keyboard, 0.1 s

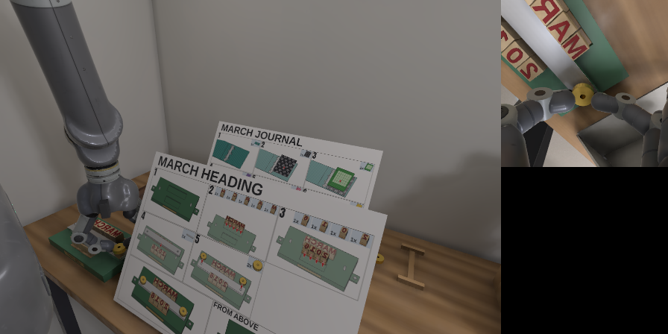R -284 421 479, -1 100 0, 94 1 33, 17, tips 0 -23 158, 30 107 171, 0 18 160, -30 104 171. Base. Camera 1265, 1 42 91, 100 -2 0

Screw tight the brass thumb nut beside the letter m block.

> x1 thumb 0 -4 2 middle 0 6 2 ring 0 2 -1
